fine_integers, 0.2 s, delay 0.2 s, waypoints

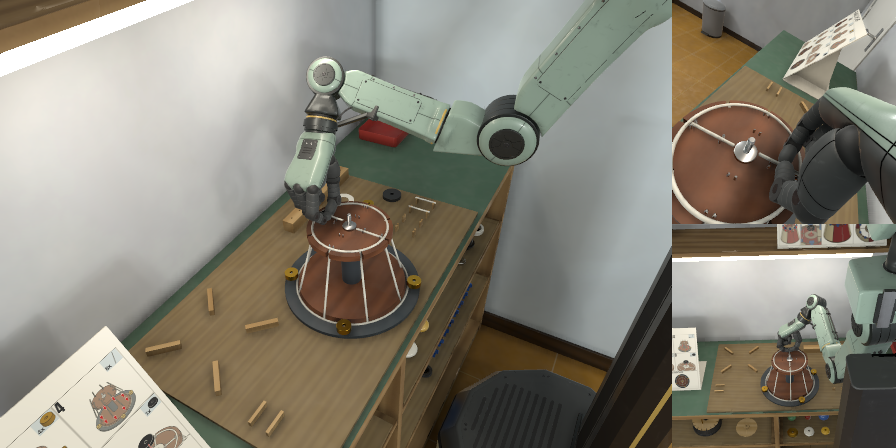R 531 217 176, -18 0 -98, 0 100 0, 0, tips 22 47 128, 25 63 131, 8 54 76, -14 52 67. Base. Camera 105 840 779, 42 -65 -63, -86 -51 -5
53061,21673,17554,-29,-29631,57,0,2235,4662,12840,2515,6252,13056,846,5433,7573,-1357,5191,6725,0,0,0

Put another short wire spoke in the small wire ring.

53215,21725,16912,-52,-29666,8,0,2331,5186,12579,2617,5795,12797,844,5381,7638,-1355,5195,6717,1,-1,13
